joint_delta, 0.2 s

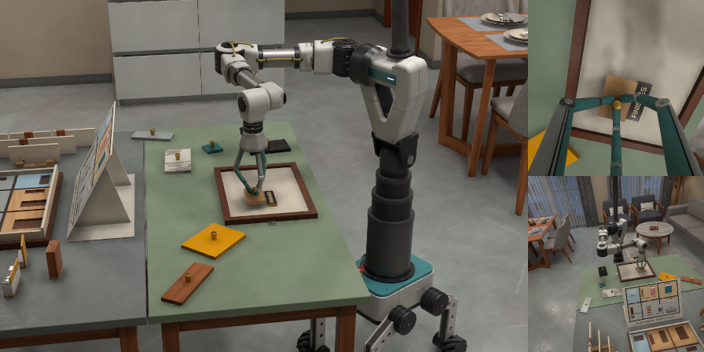R joints 98 41 -94 121 89 -87 -55, 527 -104 37, 0 0 -100, -70 71 0, 9, tips 0 -10 198, 10 7 198, -10 6 198. Torso joints 266. Base. Camera 1817 1578 1121, -56 -71 -44, -78 62 -1

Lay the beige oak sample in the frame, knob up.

R492500495500489506500491t500507498i487494495m512495495 B500500500
